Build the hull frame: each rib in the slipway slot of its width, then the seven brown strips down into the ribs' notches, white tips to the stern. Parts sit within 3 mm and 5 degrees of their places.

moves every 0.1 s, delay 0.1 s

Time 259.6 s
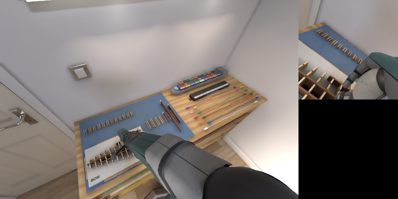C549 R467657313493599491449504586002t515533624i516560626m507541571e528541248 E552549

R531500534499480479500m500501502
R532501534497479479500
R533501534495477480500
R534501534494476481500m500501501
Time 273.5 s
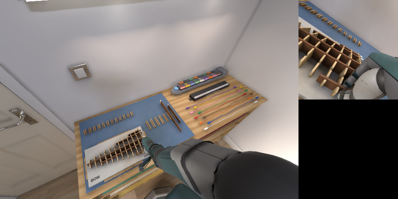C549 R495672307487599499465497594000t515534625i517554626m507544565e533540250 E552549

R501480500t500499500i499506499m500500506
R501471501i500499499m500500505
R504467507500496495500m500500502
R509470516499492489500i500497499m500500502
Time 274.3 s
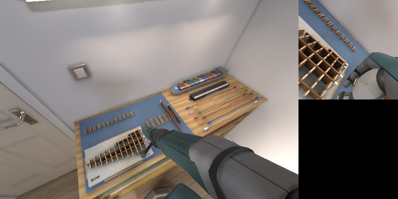C549 R502656318513599494447512584005t515532625i516561625m507543574e539537245 E552549

R521501535490476481500
R522501535489474482500
R522501535488473484500
R522502534487472487500
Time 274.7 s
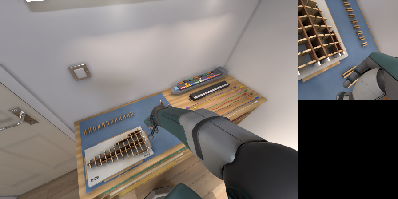C549 R511656332541591490428539558005t515532625i516561625m507543574e537545260 E552549

R523502534487472489500
R523501534487472491500
R523501534487472494500
R523501533488472496500
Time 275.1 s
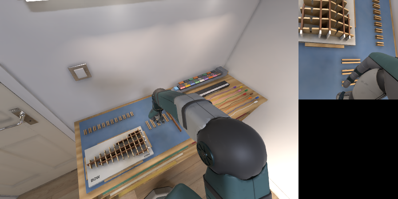C549 R519657345556582493421556524005t515532625i516561625m507543574e536553271 E552549

R523501533489473498500
R523500532489473499500
R522502531490475501500
R521504530492477502500
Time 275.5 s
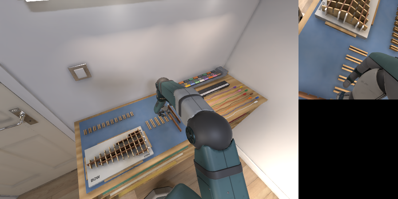C549 R530657361561579504423560477005t515532625i516561625m507543574e538572288 E552549

R517509525494481502500
R513513519496486502500
R506515511498492501500
R502513504
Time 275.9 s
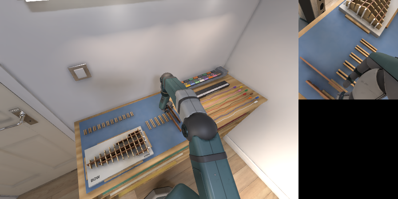C549 R536661370557581511429555456005t515532625i516561625m507543574e540584294 E552549

R500507501500499500500
R500502500
hold
hold
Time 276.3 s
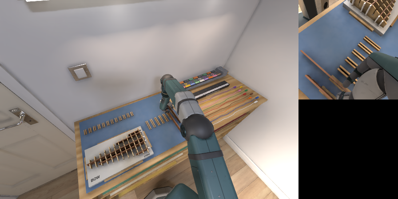C549 R537664371556582512431555453005t515532625i516561625m507543574e540587296 E552549

R499504500
R499509500
R499515501
R499519501
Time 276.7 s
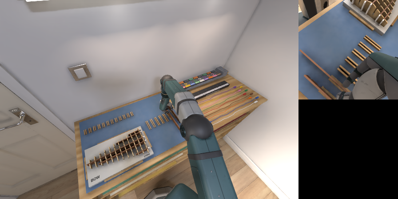C549 R537667371556582512431555453005t515532625i516561625m507543574e540589296 E552549

R500518500
R500515500
R500510500
R500507500t500506500i501496501
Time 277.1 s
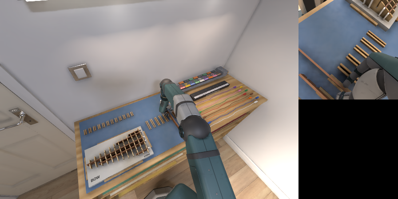C549 R536674372556582512431555453005t515532625i516561625m507543574e539592297 E552549

hold
R501502500t500506500i501495500
Rt500506499i500495499
R500502500t500504498i500494498
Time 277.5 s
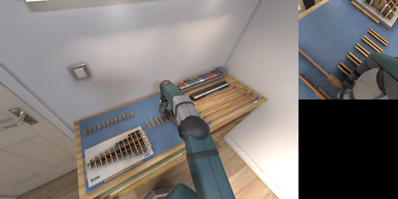C549 R536675372556582512431555453000t516537625i516558626m507543574e539593297 E552549

Rt500506498i501492498m500500497
hold
Rm500500497
Ri501494498m500500497
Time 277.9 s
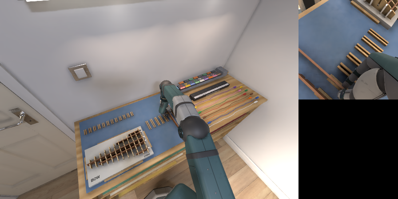C549 R536675372556582512431555453000t516537625i516557626m507544571e539593297 E552549

R501500500
R501499500m500500497
R501497500
R500496500
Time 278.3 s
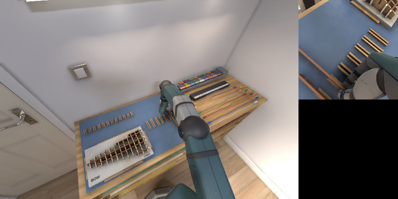C549 R536675372556582512431555453000t515538625i516557626m507544568e539593297 E552549

R500496499
R498496499
R497497498
R497497498
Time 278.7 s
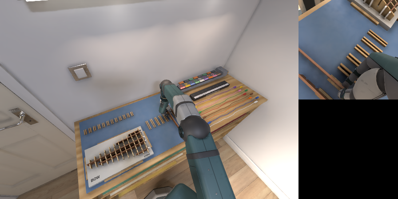C549 R536674371556582512431555453000t515539624i516557626m507544567e539592297 E552549

R498498498
R498498498
R497499498i501494498m500501499
R497498498
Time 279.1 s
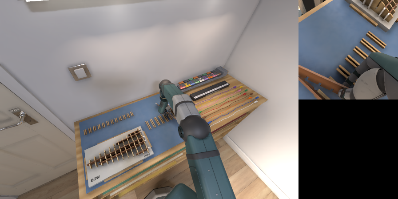C549 R535673370556582513431555453000t515540624i516555626m507544567e539590296 E552549

R498497499
R499493499
R500487500
R500478500
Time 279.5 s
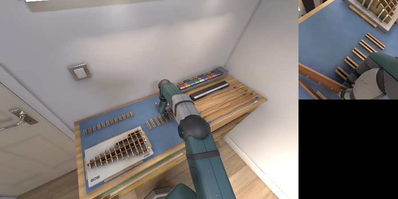C549 R534671370556582512431555453000t515539624i517555625m507545566e538588296 E552549

R500468500
R498457498500501500500
R493452495501504499500
R481461486503511498500
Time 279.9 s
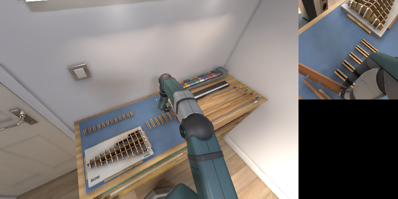C549 R534657370557582512430555454000t515539624i517555625m507545566e538581293 E552549

R470476478505518497500
R464489473508523497500
R463497472509524499500
R464500472510525500500t501504499
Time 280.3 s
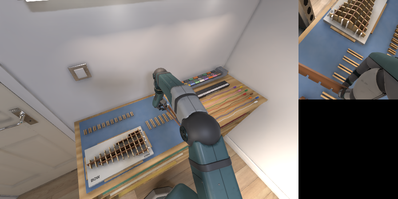C549 R521648360561579504423561479000t515539624i517555625m507545566e533567283 E552549

R464500473511525502500
R464499473512526504500
R464498472512527506500
R464498472512527509500
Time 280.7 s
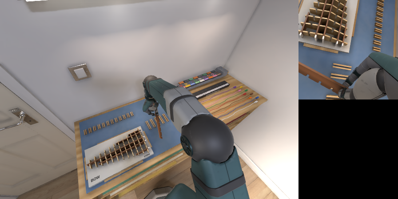C549 R508648350559581496420559512000t515539624i517555625m507545566e531558274 E552549

R464499471513527511500
R464499471512527514500
R465498470511526516500
R464498470510525518500
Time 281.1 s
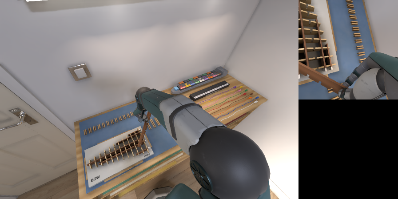C549 R492648337539591490426538555000t515539624i517555625m507545566e530545258 E552549

R465499470509524520500t502505499i500495499
R465499470507523522500
R465500471505521523500
R467501472502518521500
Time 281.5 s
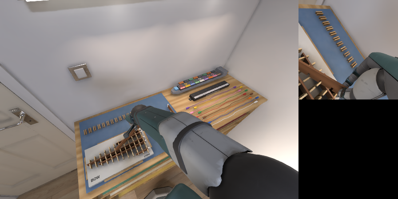C549 R477648325508599493442511581000t516540625i516555626m507545566e532540247 E552549

R470504474500515519500
R476510480499510515500
R483514487499506510500
R491514493499503505500
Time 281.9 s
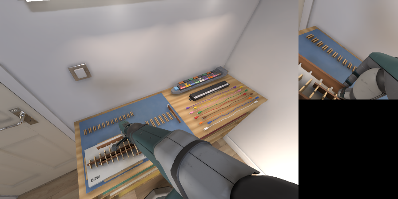C549 R466649316484599494456499590000t516540625i516555626m507545566e530539244 E552549

R496511497
R499506499
hold
hold
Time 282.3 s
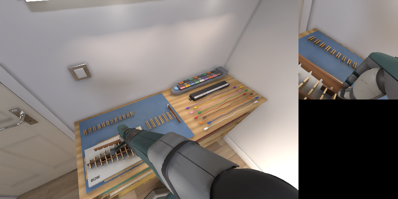C549 R463654314480598493458498591000t516540625i516555626m507545566e528540246 E552549

hold
hold
R500502500501499500500
R500504500t500504498i501495498
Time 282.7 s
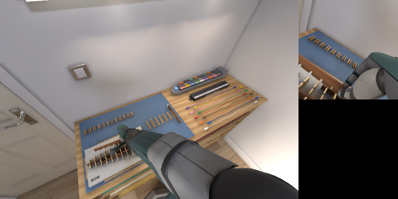C549 R463654314480598493458498591000t516540625i516555626m507545566e528540246 E552549

R500505499501498499500
R500505499502497499500
R500505499502497499500
R500505500502498499500
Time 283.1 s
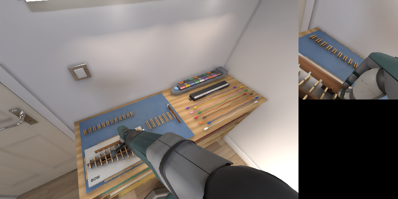C549 R463656314481598495456496590000t516539624i516554625m507545566e527541247 E552549

R500504500501498499500
R500503499501498499500
R500502499
hold
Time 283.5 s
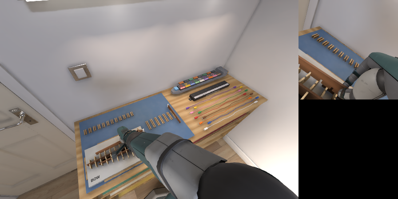C549 R463658314483598497453495588000t516539624i516554625m507545566e526542248 E552549

R500501500
hold
hold
R500499500
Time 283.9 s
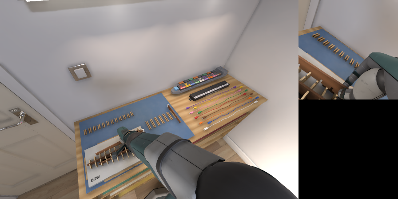C549 R463658314483598496453495588000t516539624i516554625m507545566e526542248 E552549

R500499500500501501500
R500498500
R501498500499502502500
hold
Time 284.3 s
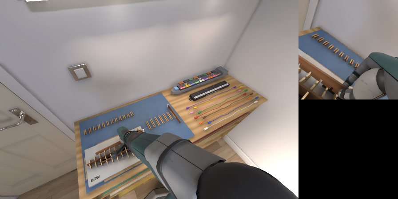C549 R463658314482598497454495588000t516539624i516554625m507545566e526542248 E552549

R500499501500502502500
R500500501500501501500
R500502500
R501504500
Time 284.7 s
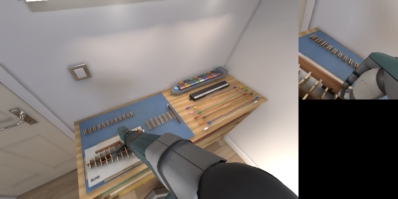C549 R463658314480598496456494590000t516539624i516554625m507545566e526542248 E552549

R500506500
R500507500
R500506500
hold
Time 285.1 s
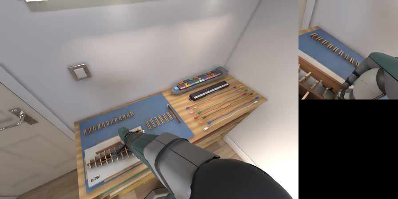C549 R463660314480598496456494590000t516539624i516554625m507545566e525543249 E552549

hold
hold
R498503500498500499500t501506498i501495498
R497506500496500498500i501494498m500500499
R497507500495500497500
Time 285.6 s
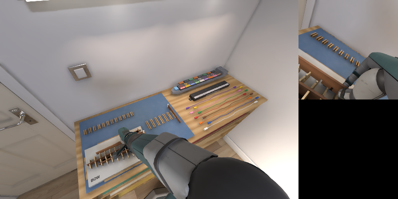C549 R463661314481598496456495590000t516539624i516554625m507545566e525543250 E552549

R497507499495500496500
R497507499495500496500m500500499
R498507500495500496500
R498507500495501496500
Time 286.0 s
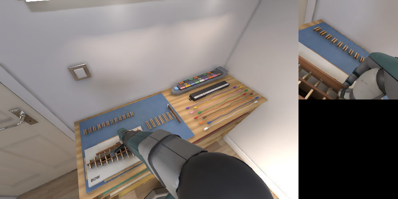C549 R462665314486598488456505590000t516540624i516555625m507545565e522545253 E552549

R499507500495501496500
R499508500495500496500
R499507501495500496500
R499506501495500496500
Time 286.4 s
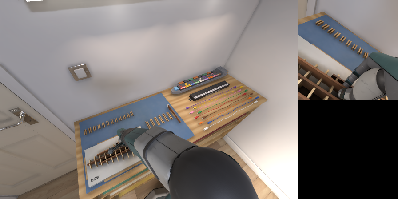C549 R461668314492598481457514589000t516539624i516554625m507545565e520548255 E552549

R499506501496500497500
R500506500497500498500
R500505500
R500503500
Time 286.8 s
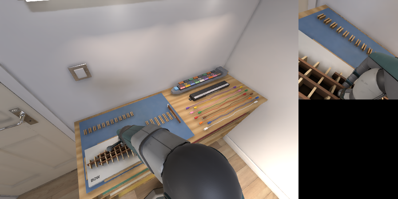C549 R461670314495597476458520588000t516539624i517554625m507545565e518549256 E552549

R500501500
hold
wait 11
Rt500505499i500496499
R500500500t500502499i500498499
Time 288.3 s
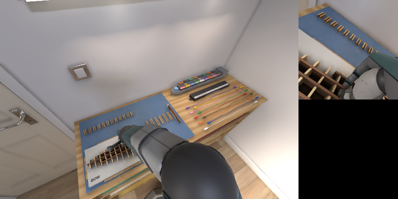C549 R461671314496597476458520588000t516539624i516554625m507545565e518550257 E552549

R500499500t500499500i500501500
R500498500t500497500i500503500
R500495500t501496500i500505500
R500490500t500496500
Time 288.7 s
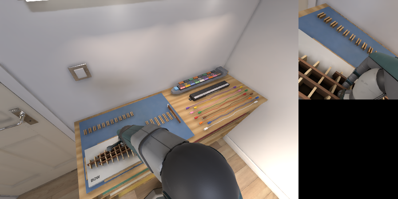C549 R461670314496597476458520588000t516536624i516556625m507545565e519549256 E552549

R500482500
R502474501500499500500
R511471507501495496500i499502500m500500502
R522474516502490492500m500501504
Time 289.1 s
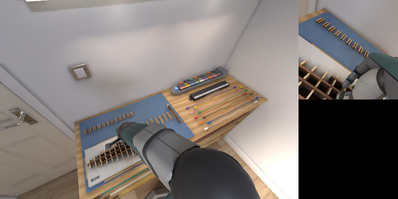C549 R463660315498597476456520587003t516533624i516559625m507545565e522546253 E552549

R532484524501484488500m500499506
R538493530500480485500m499499505
R542500532498477484500m499500502
R544501533497476484500m500500502
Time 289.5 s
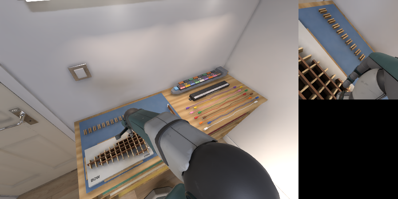C549 R478656326523595480440530574004t516533624i516561625m506544571e526547257 E552549

R544502532495475485500m500500502
R544502532494475487500m500499503
R545502532493474488500m500500502
R545501532492473490500
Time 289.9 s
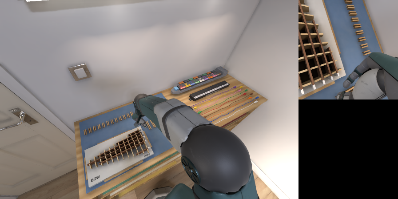C549 R494657338544588484427546550004t516533624i516561625m506543573e528551265 E552549

R545501532491473492500m500500501
R545501531491473493500
R546501531492473495500
R546501531492474497500
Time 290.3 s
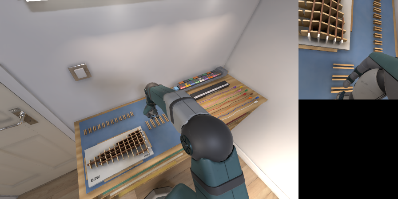C549 R515657353559580496420559509004t516533624i516561625m506543574e533562279 E552549

R545501531492474499500
R545501530493474500500
R544502529494475501500
R541504527496478502500
